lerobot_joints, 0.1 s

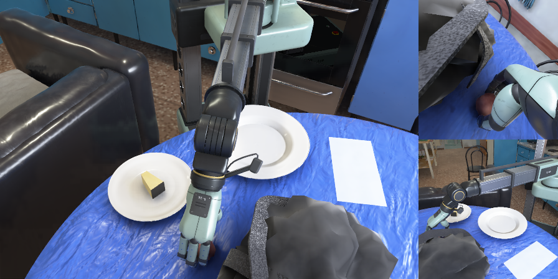R joints 27 90 154 167 -5 -53 9, 789 -383 23, 0 0 -100, 82 -57 0, 43, tips 15 20 124, 21 77 125, 4 78 125, -13 76 122. Torso joints 483. Camera 1120 -474 677, -67 20 -71, 29 96 0
{"j1.pos": 27.5, "j2.pos": 90.0, "j3.pos": 153.8, "j4.pos": 166.9, "j5.pos": -5.3, "j6.pos": -53.5, "j7.pos": 8.8, "grip.pos": 45, "thumb_x.pos": 15.3, "thumb_y.pos": 19.7, "thumb_z.pos": 123.9, "index_x.pos": 21.1, "index_y.pos": 77.1, "index_z.pos": 125.2, "middle_x.pos": 4.0, "middle_y.pos": 78.0, "middle_z.pos": 124.8, "ring_x.pos": -12.7, "ring_y.pos": 75.6, "ring_z.pos": 122.0, "t1.pos": 482.9}

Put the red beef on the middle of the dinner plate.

{"j1.pos": 27.5, "j2.pos": 90.0, "j3.pos": 153.9, "j4.pos": 166.9, "j5.pos": -5.3, "j6.pos": -53.4, "j7.pos": 8.8, "grip.pos": 27, "thumb_x.pos": 16.3, "thumb_y.pos": 34.7, "thumb_z.pos": 120.8, "index_x.pos": 21.1, "index_y.pos": 67.1, "index_z.pos": 123.2, "middle_x.pos": 4.0, "middle_y.pos": 71.1, "middle_z.pos": 123.9, "ring_x.pos": -12.7, "ring_y.pos": 71.6, "ring_z.pos": 122.0, "t1.pos": 482.9}
